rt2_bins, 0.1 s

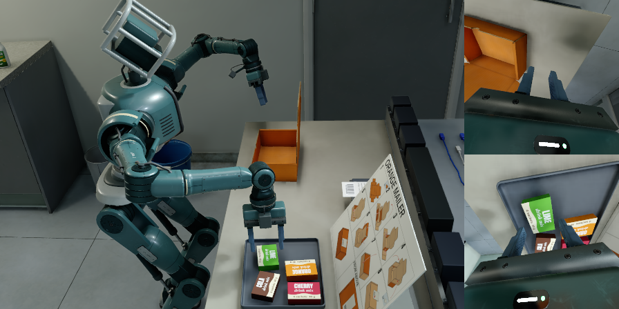R 479 -450 61, 4 -19 -98, 99 15 1, 66. L 420 263 144, 26 -26 -93, 9 96 -25, 30. Base. Camera 596 -1465 1001, -15 83 -53, 99 13 -9

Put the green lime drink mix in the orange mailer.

0 128 129 122 128 128 128 101 128 128 128 128 128 128 184 128 128 128
